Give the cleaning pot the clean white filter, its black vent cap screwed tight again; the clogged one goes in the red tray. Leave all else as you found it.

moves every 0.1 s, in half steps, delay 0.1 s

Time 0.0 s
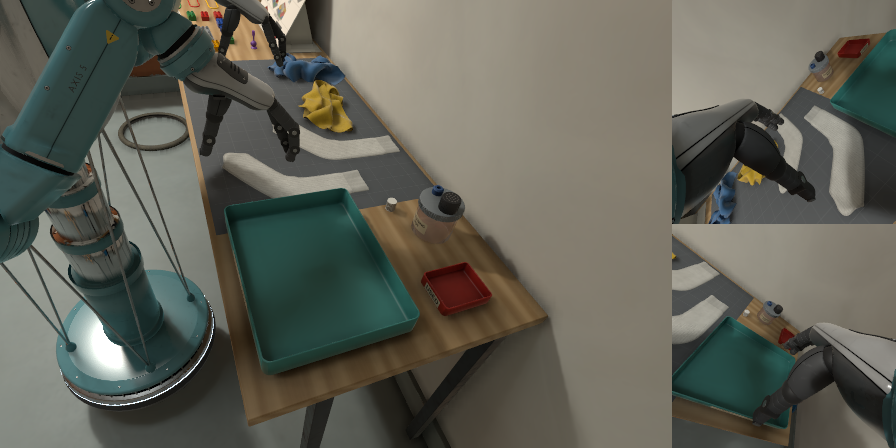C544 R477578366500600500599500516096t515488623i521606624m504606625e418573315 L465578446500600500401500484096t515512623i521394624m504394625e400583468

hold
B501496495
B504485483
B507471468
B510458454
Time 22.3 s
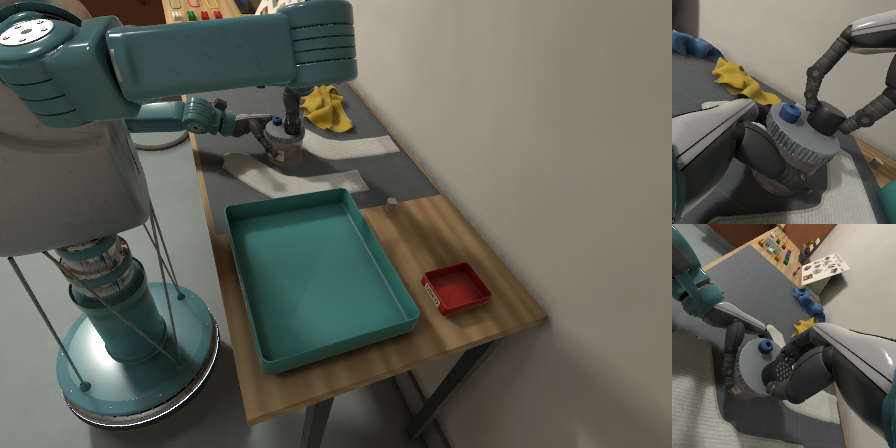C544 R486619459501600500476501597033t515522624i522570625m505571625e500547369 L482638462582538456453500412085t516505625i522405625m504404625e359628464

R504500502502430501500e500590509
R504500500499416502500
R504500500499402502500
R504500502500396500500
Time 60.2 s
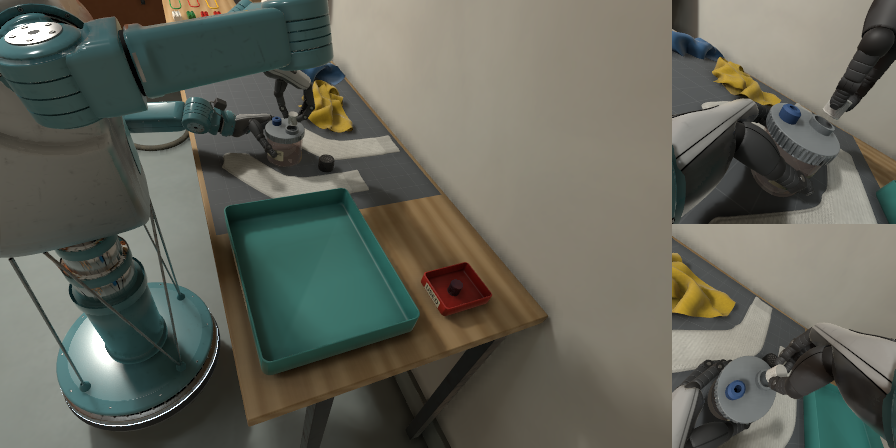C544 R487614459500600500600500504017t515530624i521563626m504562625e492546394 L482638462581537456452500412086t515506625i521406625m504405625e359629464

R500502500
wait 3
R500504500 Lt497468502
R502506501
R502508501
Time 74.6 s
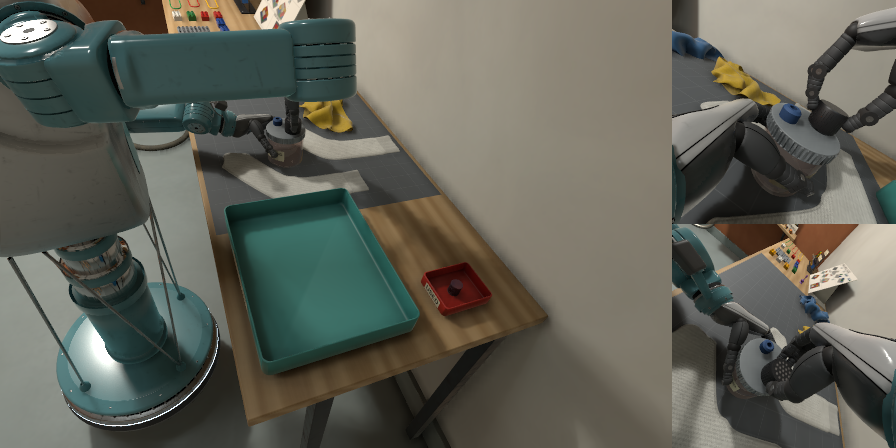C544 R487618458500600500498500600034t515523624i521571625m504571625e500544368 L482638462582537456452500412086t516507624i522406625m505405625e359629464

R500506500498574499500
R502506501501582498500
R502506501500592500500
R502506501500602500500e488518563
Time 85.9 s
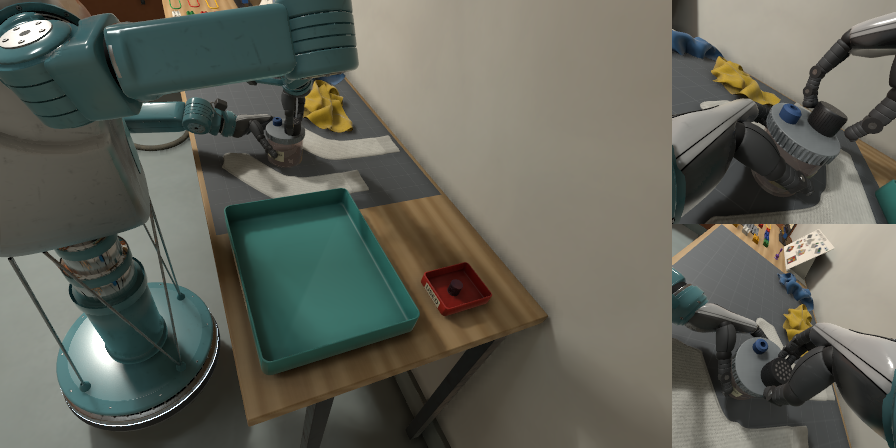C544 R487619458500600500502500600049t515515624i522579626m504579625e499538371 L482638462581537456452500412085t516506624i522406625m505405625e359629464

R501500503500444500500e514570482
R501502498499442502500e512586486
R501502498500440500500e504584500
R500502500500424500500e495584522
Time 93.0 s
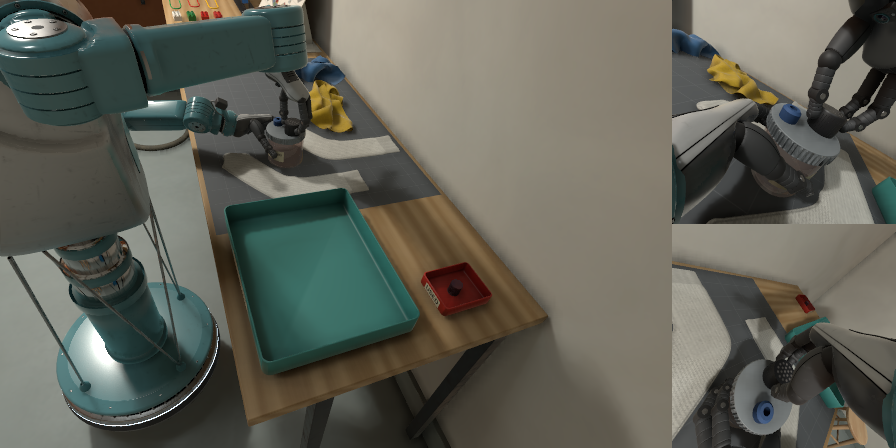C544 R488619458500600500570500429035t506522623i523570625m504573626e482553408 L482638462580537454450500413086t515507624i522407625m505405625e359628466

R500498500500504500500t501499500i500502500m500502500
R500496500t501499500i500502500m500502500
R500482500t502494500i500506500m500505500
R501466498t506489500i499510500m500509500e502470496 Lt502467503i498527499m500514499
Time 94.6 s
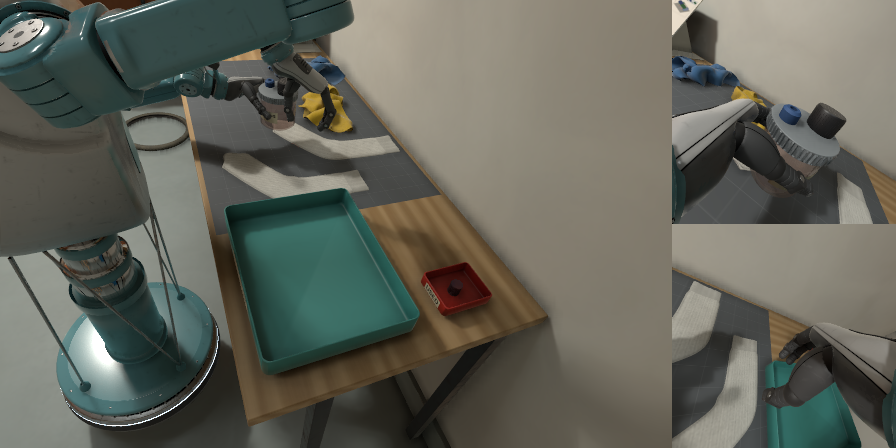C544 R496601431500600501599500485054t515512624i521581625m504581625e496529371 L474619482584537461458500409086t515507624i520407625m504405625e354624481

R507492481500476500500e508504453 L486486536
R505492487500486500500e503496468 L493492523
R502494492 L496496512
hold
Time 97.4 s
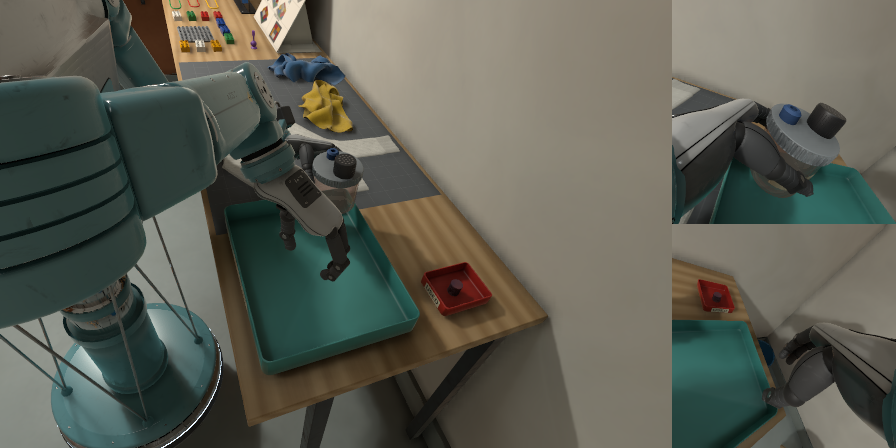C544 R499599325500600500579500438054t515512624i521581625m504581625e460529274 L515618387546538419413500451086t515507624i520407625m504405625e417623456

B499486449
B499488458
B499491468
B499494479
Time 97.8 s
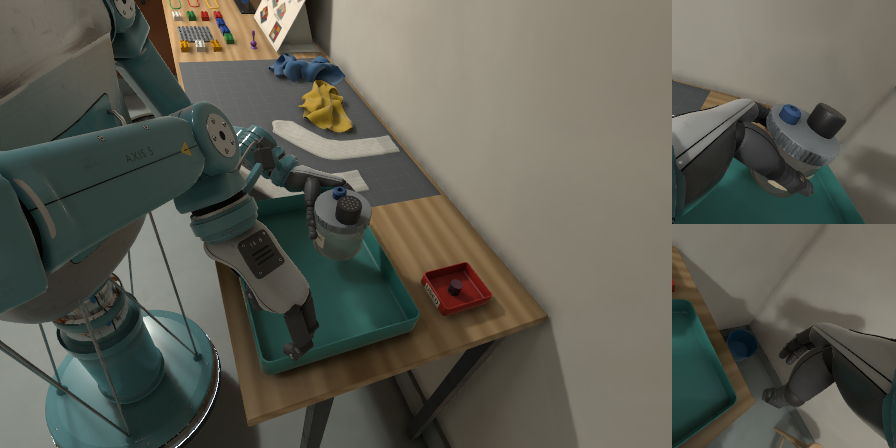C544 R492599306500600500570500429054t515512624i521581625m504581625e446529259 L515618366535538414408500462086t515507624i520407625m504405625e427623446

B500497491
hold
hold
hold
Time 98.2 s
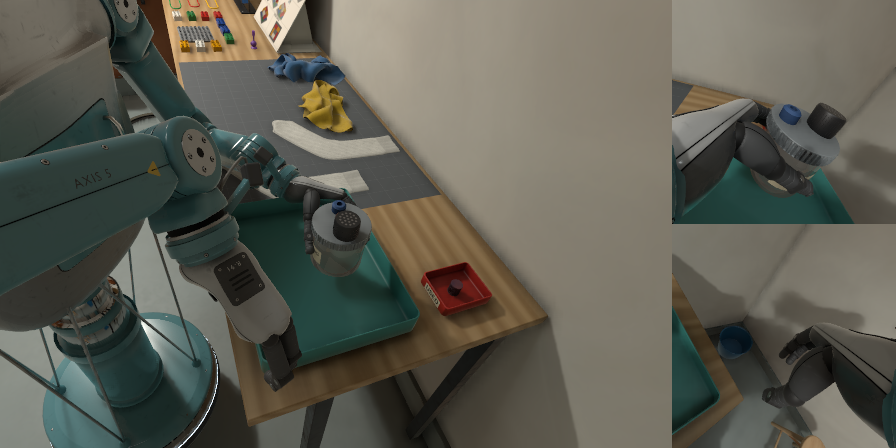C544 R491599303500600500569500427054t515512624i521581625m504581625e444529257 L515618362533538413407500464086t515507624i520407625m504405625e428623445

hold
L511488510
L526480520
L546482537
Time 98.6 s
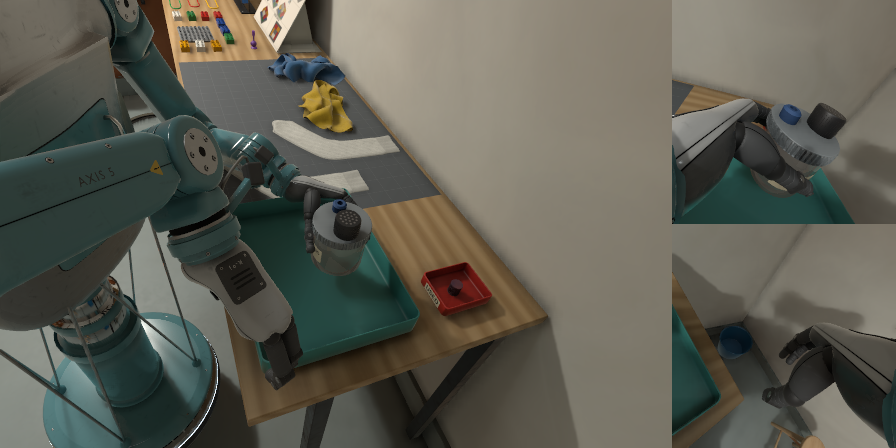C544 R490599302500600500569500427054t515512624i521581625m504581625e444529257 L518616363533537413407500464086t515507624i520407625m504405625e431622446

L562490550500498500500
L574498558
L577504559500498500500
L577512561500496500500
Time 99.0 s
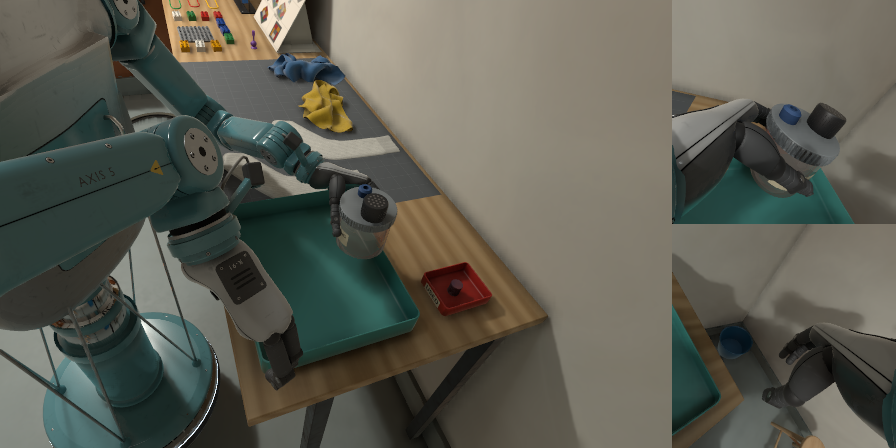C544 R490599302500600500569500427054t515512624i521581625m504581625e444529257 L530615373534537414407500464086t515507624i520407625m504405625e439616453

L575516560500496500500t502466503i500527499m500514499e538466526
L575520560500496500500e540464523
L576522559500494500500e541464516
L574526558e542464510
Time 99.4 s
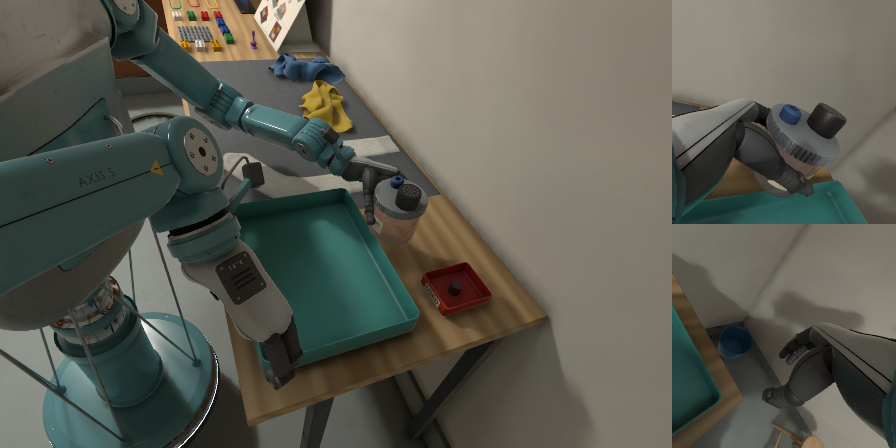C544 R490599302500600500569500427054t515512624i521581625m504581625e444529257 L549620387536537415408500461086t515507624i521407625m504405625e448609457

L572530557500496500500e545460505
L572536557
L569538553500496500500
L560540546
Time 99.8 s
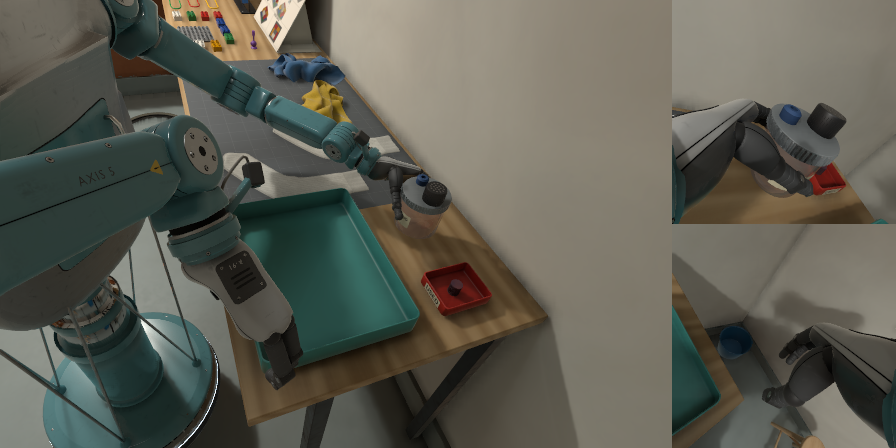C544 R490599302500600500569500427054t515512624i521581625m504581625e444528257 L562626397538537415409500459086t515507624i521407625m504405625e459598458

L548540538502496501500
L534536531
L520530517
L510524507
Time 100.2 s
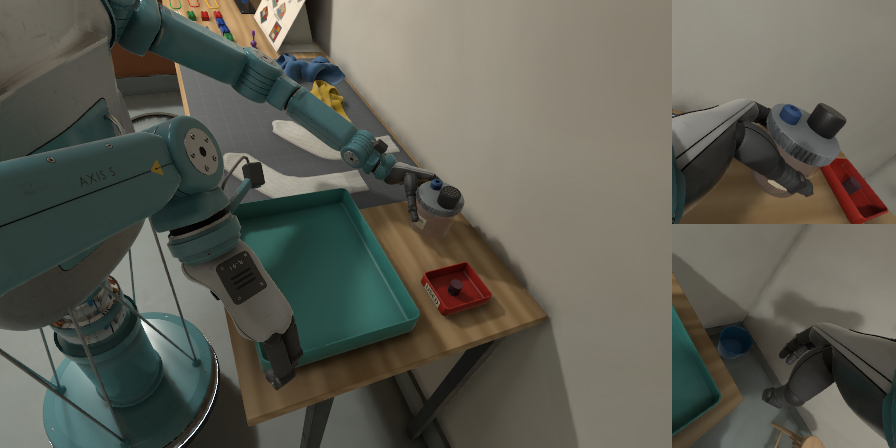C544 R490599302500600500569500427054t515512624i521581625m504581625e444528257 L572635405539537416410500457086t514507624i521407625m504405625e468589453

L502518501
hold
hold
hold
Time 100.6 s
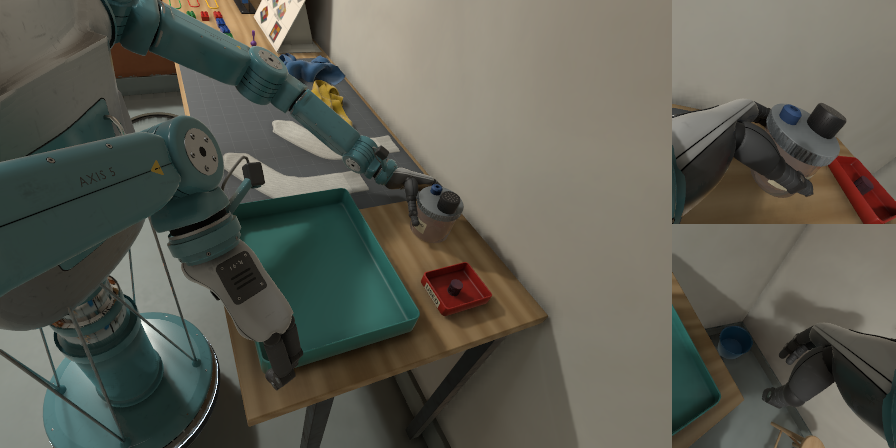C544 R490599302500600500569500427054t515512624i521581625m504581625e444528257 L572638405539538416410500457086t514507624i521407625m504405625e469589451

L501502498
L500504500
hold
hold
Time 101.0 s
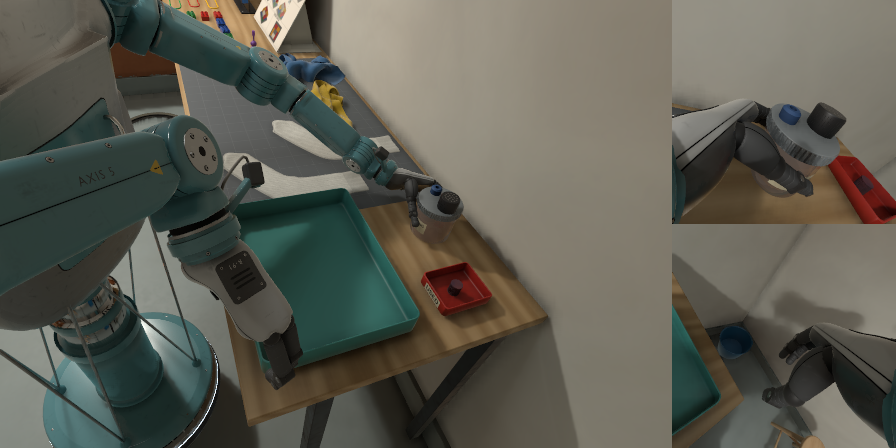C544 R490599302500600500569500427054t515512624i521581625m504581625e444528257 L572638405539537416409500457086t515507624i521407625m504405625e469589450

L500502500t501483503i500513501m500507500
Lt499500500i499500500m499500500
L500500500t500501499i500499500m500499500
Lt500501499i500499500m500499500
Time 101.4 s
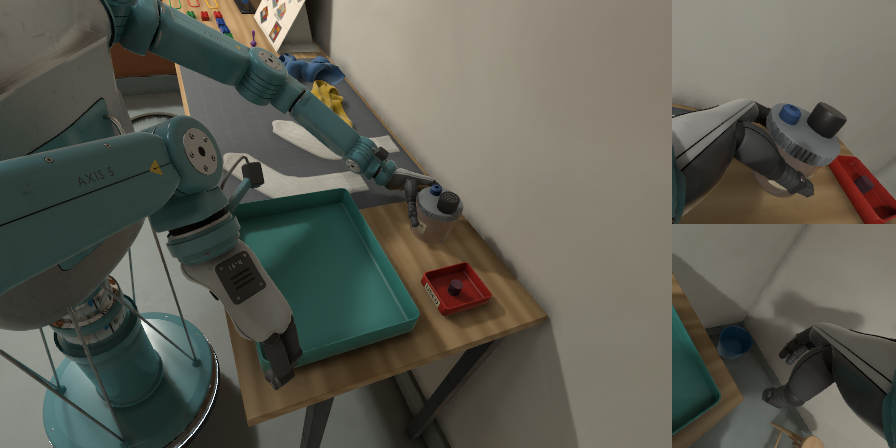C544 R490599302500600500569500427054t515512624i521581625m504581625e444528257 L572638405540538416410500457090t515509624i521405625m504404625e469589450

Lt500501499i500499500m500498500
L499500502t500502499i500498500m500497500
L494494512t500509496i500488499m500487499
L487488525t503517492i500480493m500481494
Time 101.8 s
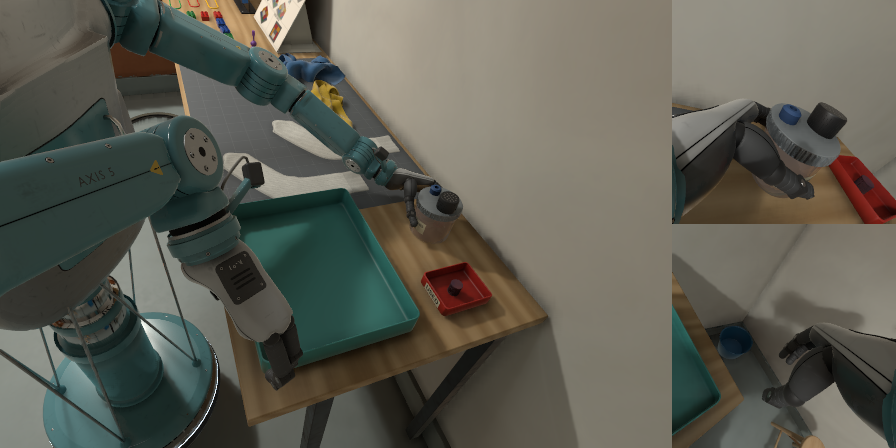C544 R490599302500600500569500427054t515512624i521581625m504581625e444528257 L572638405539538416410500457094t515511623i521403625m504401625e469589452

L480482539t502515492
L475476550t497507495i500491495
L469468561t498500499
L468460567
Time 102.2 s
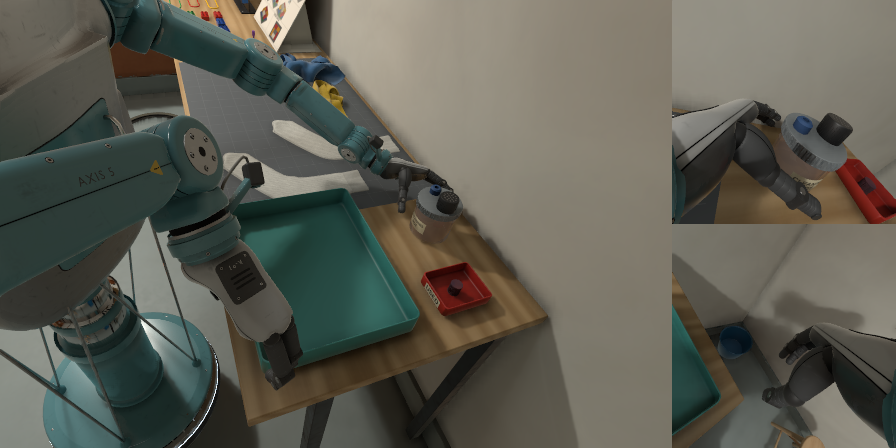C544 R490599302500600500569500427054t515512624i521581625m504581625e444528257 L568634414540538416410500457096t515526615i521385618m504384619e463586464

L467458566t501497502
L468460562t501498502
L473464554t502499501
L478472543t500499501
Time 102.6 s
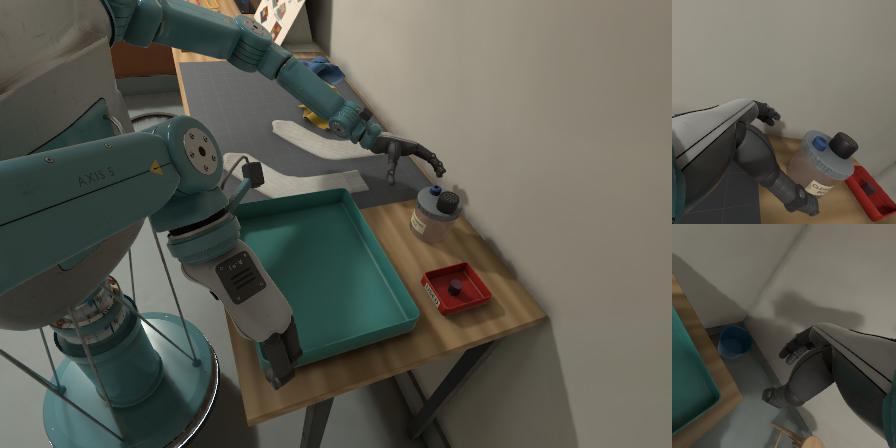C544 R490599302500600500569500427054t515512624i521581625m504581625e444528257 L561625428540538416410500457096t515523617i521384618m504383619e457578476

L486480529
L490488520t499500500
L495494509
hold
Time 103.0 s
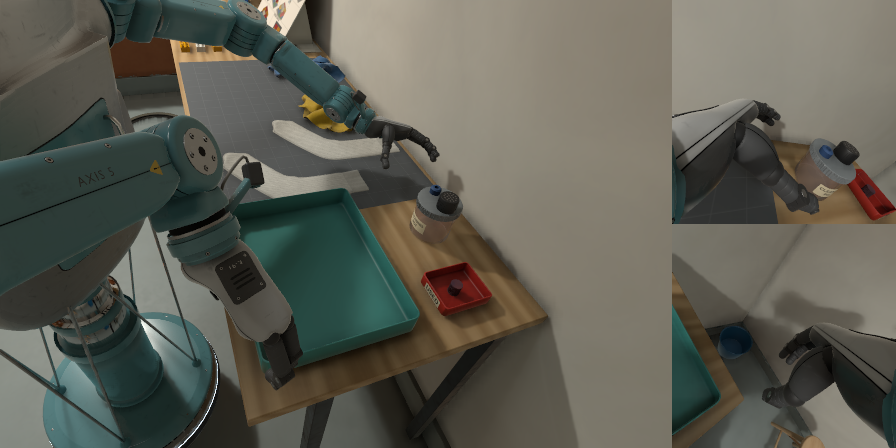C544 R490599302500600500569500427054t515512624i521581625m504581625e444528257 L558621434540538416410500457096t515522618i521384618m504383619e454574479

hold
hold
hold
hold
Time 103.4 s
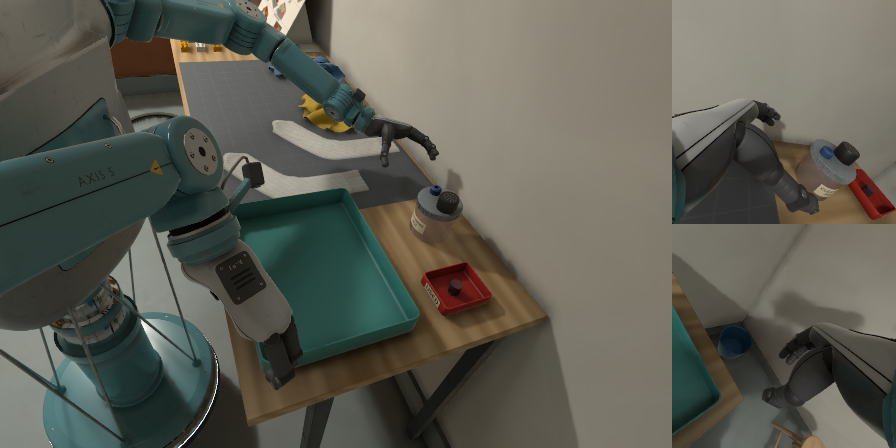C544 R490599302500600500569500427054t515512624i521581625m504581625e444528257 L558621434539538416410500457096t515522618i521384618m504383619e454574479

hold
hold
hold
hold
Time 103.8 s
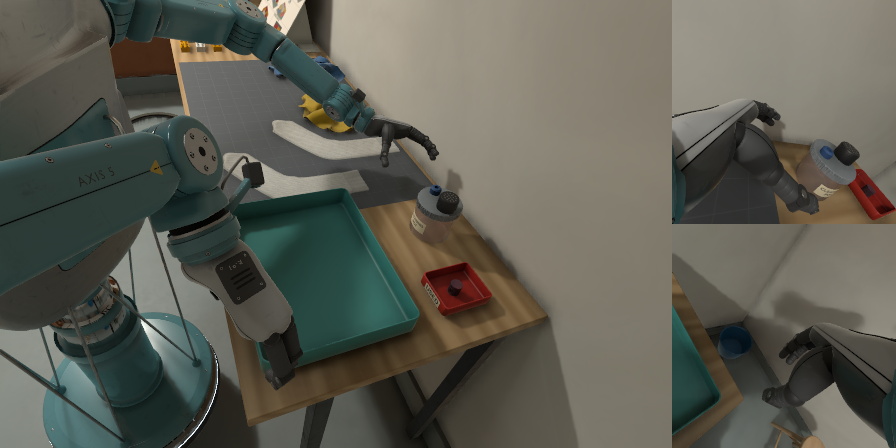C544 R490599302500600500569500427054t515512624i521581625m504581625e444528257 L558621434539538416410500457096t515522618i521384618m504383619e454574479

hold
hold
hold
hold
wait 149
done
